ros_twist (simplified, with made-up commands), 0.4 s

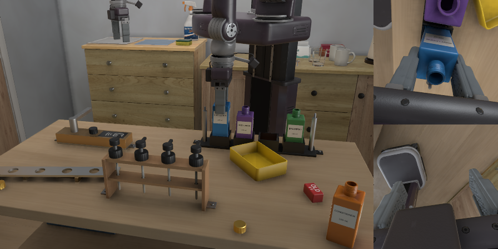R 355 -393 261, 0 0 -100, 0 -100 0, 94. L 312 253 125, 0 0 -100, 72 70 0, 47. Base. Camera 899 999 453, -49 -79 -38, -85 53 -2

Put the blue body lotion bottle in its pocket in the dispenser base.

right_twist: {linear: {x: 0.000, y: 0.000, z: 0.000}, angular: {x: 0.00, y: 0.00, z: 0.00}}
right_gripper: {position: 0.094}
left_twist: {linear: {x: -0.001, y: -0.001, z: -0.018}, angular: {x: 0.00, y: 0.00, z: 0.00}}
left_gripper: {position: 0.043}
cmd_vel: {linear: {x: 0.000, y: 0.000}, angular: {z: 0.000}}
